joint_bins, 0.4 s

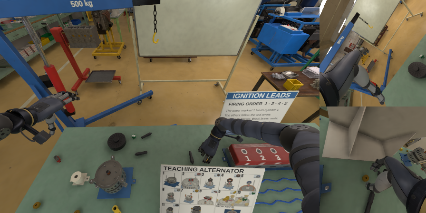R joints 63 40 -110 61 123 -71 -136, 427 -296 862, 0 0 -100, -80 60 0, 45, tips 15 17 124, 24 77 126, 6 77 125, -10 40 66, -21 39 60. L joints -11 59 21 131 51 -60 3, 479 370 1204, 39 13 -91, -87 37 -32, 96, tips 15 33 109, 21 -127 110, 4 -127 111, -13 -128 107, -30 -123 86. Torso joints 891. Base. Camera 131 -3 1603, 69 -2 -72, -3 -100 0

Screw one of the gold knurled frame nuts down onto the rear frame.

113 115 133 101 130 128 115 119 128 128 128 128 128 128 128 128 128 128 128 128 128 128 128 128 128 128 128 128 128 128 255 128 128 128 128 128 128 128 128 128 128 128 128 128 128 128 128 128 128 128
